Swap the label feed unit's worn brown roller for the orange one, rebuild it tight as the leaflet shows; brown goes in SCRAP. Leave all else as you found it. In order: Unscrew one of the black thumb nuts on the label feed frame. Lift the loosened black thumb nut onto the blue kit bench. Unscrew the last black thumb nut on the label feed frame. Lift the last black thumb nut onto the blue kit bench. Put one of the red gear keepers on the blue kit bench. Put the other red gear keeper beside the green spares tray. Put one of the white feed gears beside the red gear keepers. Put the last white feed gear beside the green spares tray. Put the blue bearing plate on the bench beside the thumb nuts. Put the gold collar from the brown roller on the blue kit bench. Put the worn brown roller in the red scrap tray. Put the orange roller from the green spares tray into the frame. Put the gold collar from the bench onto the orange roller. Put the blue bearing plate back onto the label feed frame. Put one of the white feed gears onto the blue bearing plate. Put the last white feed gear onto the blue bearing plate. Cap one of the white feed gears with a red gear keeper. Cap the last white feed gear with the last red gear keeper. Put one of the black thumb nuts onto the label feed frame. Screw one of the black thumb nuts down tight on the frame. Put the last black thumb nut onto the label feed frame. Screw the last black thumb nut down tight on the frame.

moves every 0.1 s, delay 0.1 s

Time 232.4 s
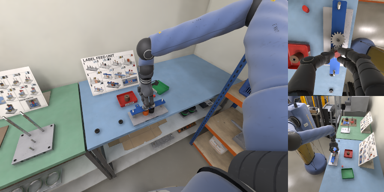C544 R505639373500600500545500411007t500484676i515514677m485514677e605514373

R499496499t500498500i500502500m500503500
R500486499t500497499i500503499m500504500
R501477501t500492500i500508500m500509500
R506478515t500492500i500509500m500509500e512490492
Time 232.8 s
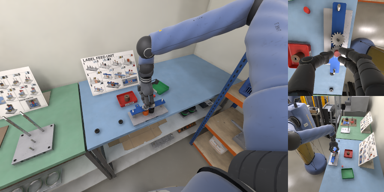C544 R505635373500600500545500410014t500481676i515517677m485517677e605513373

R512486533e514495493
R518494546t500497500e516502494
R520500552e514507496
R521507552e509511499
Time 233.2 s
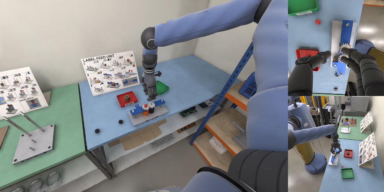C544 R510631388500600499545500411029t500474676i515525677m485525678e610510370

R520513551e507512501
R518521547e502516504
R516528542e500519506
R513531533e497520507
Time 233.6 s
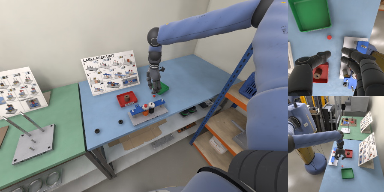C544 R518638409500600499545499411030t500473676i515525677m485526678e612514370

R509530523e496518507
R505524513
R502517506
R501509502
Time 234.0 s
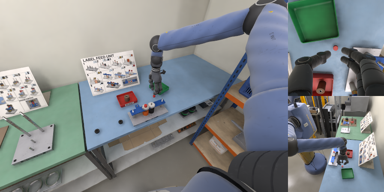C544 R522650418500600499545499411030t500473676i515525677m485526678e611521373

hold
R499499499
hold
hold
hold
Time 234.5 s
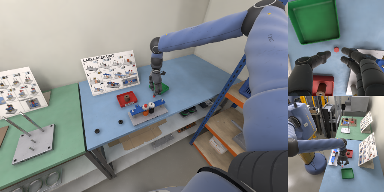C544 R522652419500600500545500410030t500473676i515525677m485526678e611523373

hold
R499507499
R498516500
R499521500
R499519500
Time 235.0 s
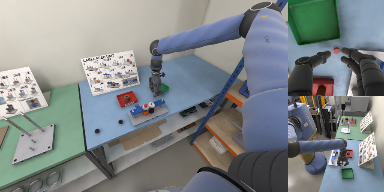C544 R522656419500600500545500411030t500473676i515525677m485526678e610525374

R500515499
R500509498
R500504498
Ri500500501
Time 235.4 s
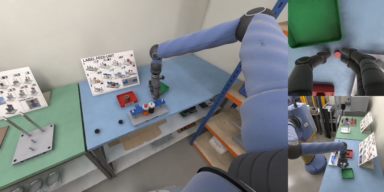C544 R522662419500600500545500410030t500473676i515525677m485526678e609529375

hold
Rt500502500i500499500m500499500
Rt500506498i500496499m500495499
Rt500510497i500493498m500493498
R499500498t500507498i500494499m500495499
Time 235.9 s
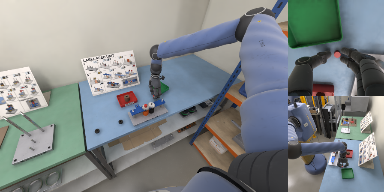C544 R522662419500600500545500410025t500476675i515524677m485523677e609529375

R499498499m500497500
R499496499m500498500
Rt500501501i500499500
R499496498i500499500
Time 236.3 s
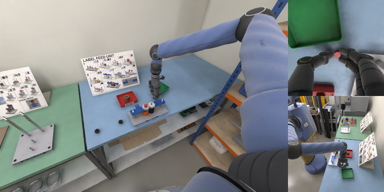C544 R522662419500600500545500411015t500481674i515519676m485519676e609529375

Rt500497503i500500502m500500502
Rt500500502i500499502m500499502
R500499499t500501501i500498501m500498501
Rt500501500i500499500m500499500
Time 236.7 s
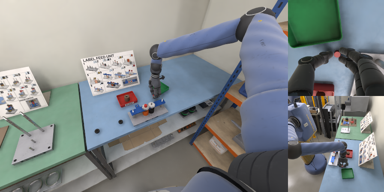C544 R522661419500600500545500411016t500481676i515519678m485519678e609529375

Rt500504499i500497499m500497499
Rt500501500i500499500m500499500
Rt500504499i500497499m500497499
Rt500504499i500496499m500496499
R499497499e499497500
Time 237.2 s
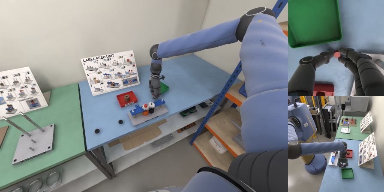C544 R522662419500600500545500411012t500483676i515517678m485517678e609529375

R499487498t500504499i500495499m500496499
R499475497t500505498
R498463494
R498457489m500496499
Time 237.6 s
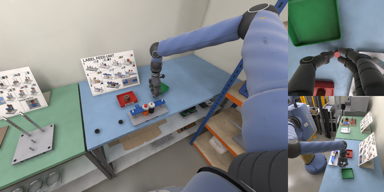C544 R522657419500600500545500410010t500483676i515516678m485516678e610525374

R495456477e508479491
R492458466e509479490
R490463457e508482491
R490469453e507486492
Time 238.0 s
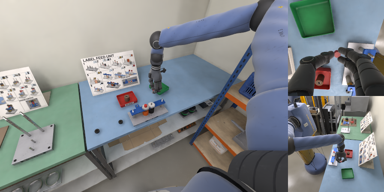C544 R520640410499600501545501410009t500484676i515515678m485516678e614517370

R490479449e505490494
R489489448e502495497
R490498453t500504499e500499500
R491503461
